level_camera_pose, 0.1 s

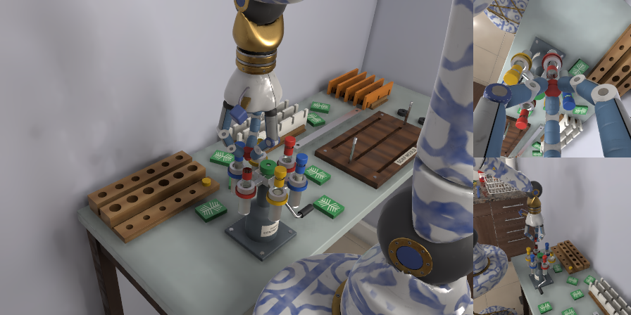R 41 405 593, 0 100 1, -70 0 71, 14, tips 0 -14 146, 14 8 146, -13 8 146. Base. Camera 653, 3 58 81, 100 -5 0
R510601398500600501430500571014t500500500i500500500m500500500 B500500500

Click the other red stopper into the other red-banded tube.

R510605398500600501430500571016t500524485i470482476m530484477
